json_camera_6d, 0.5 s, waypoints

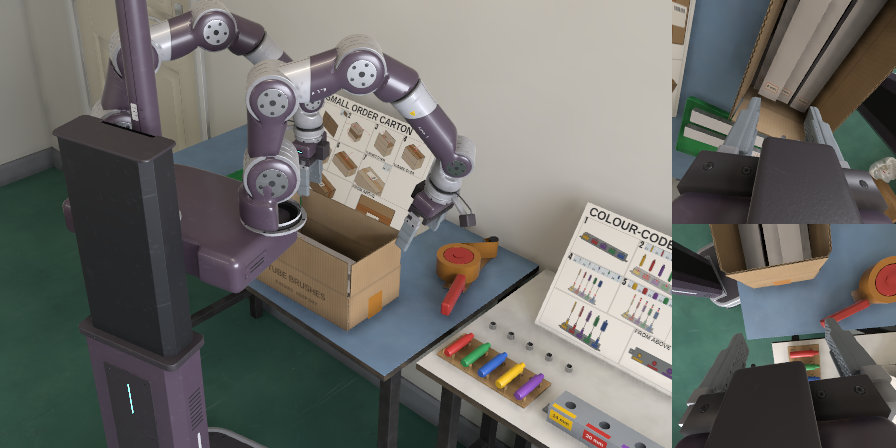R 171 19 1792, -28 66 70, 66 -40 63, 94. L -62 -94 2007, 0 84 54, -42 49 -76, 55. Base. Camera 2014, 0 -84 -54
{"right": {"position": [0.171, 0.019, 1.792], "rotation": [-0.695, -0.640, 0.327, 0.664, -0.396, 0.635], "gripper": 0.094}, "left": {"position": [-0.062, -0.094, 2.007], "rotation": [0.906, 0.229, -0.356, -0.424, 0.490, -0.762], "gripper": 0.055}, "base": [0.000, 0.000, 0.000]}

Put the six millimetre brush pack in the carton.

{"right": {"position": [0.171, 0.019, 1.793], "rotation": [-0.695, -0.639, 0.329, 0.664, -0.395, 0.636], "gripper": 0.094}, "left": {"position": [-0.178, -0.148, 2.144], "rotation": [0.983, -0.087, 0.161, 0.182, 0.537, -0.824], "gripper": 0.055}, "base": [0.000, 0.000, 0.000]}
